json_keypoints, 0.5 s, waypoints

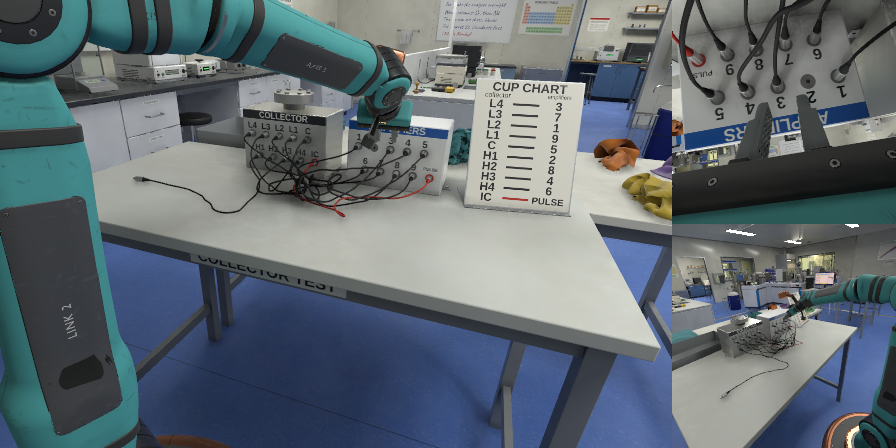R 747 -221 152, 77 7 -64, -8 100 0, 27. Camera -182 -386 364, 86 26 -43, 30 -95 3
{"arm": {"points": [654.6, -228.8, 228.0, 748.8, -244.4, 151.5, 744.8, -197.4, 151.6]}}

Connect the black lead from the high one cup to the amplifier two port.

{"arm": {"points": [622.7, -72.0, 224.9, 712.1, -34.2, 150.5, 683.9, 3.5, 150.6]}}
